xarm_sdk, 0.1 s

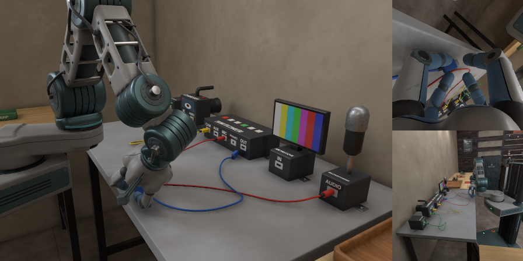R 211 -277 37, 27 67 -69, 38 58 72, 34, tips 0 -26 158, 26 0 158, 0 27 157, -23 0 155. Base. Camera -237 -788 391, 76 57 -31, 60 -80 0
arm.set_servo_cartesian([211.2, -276.5, 37.2, 133.9, -5.8, 152.7])
arm.set_gripper_position(179)
arm.move_thumb(0.0, -26.3, 157.7)
arm.move_index(26.2, 0.0, 157.7)
arm.move_middle(0.0, 26.5, 157.0)
arm.move_ring(-22.5, 0.0, 155.5)
base.move(0.0, 0.0, 0.0)

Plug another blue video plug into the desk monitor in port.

arm.set_servo_cartesian([218.3, -276.4, 33.1, 135.2, -12.3, 153.2])
arm.set_gripper_position(180)
arm.move_thumb(0.0, -26.9, 157.6)
arm.move_index(27.0, 0.0, 157.2)
arm.move_middle(0.0, 26.0, 156.7)
arm.move_ring(-28.9, 0.0, 159.3)
